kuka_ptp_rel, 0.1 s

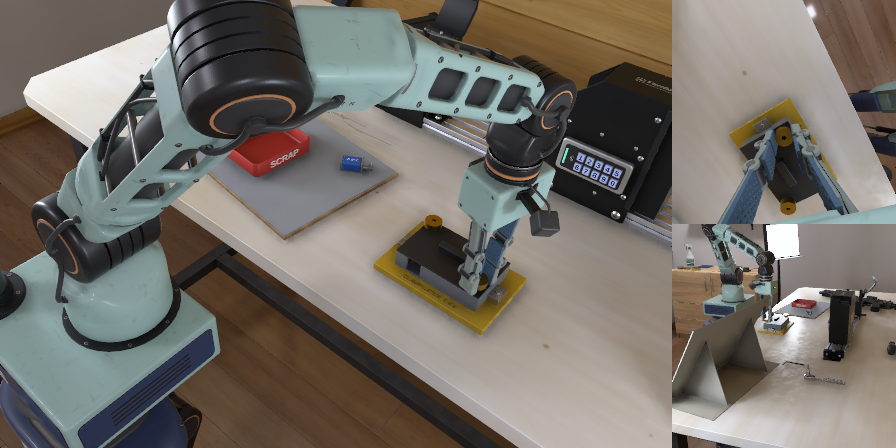R joints 89 37 63 101 -36 65 -89, 380 -327 73, 0 1 -100, -96 26 0, 24. Torso joints 382. Base. Camera -205 -543 697, 57 46 -68, 65 -76 4

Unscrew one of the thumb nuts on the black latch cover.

PTP_REL {A1 1.15, A2 1.89, A3 2.51, A4 -0.05, A5 -2.26, A6 1.31, A7 -10.62}
GRIP(0.0)
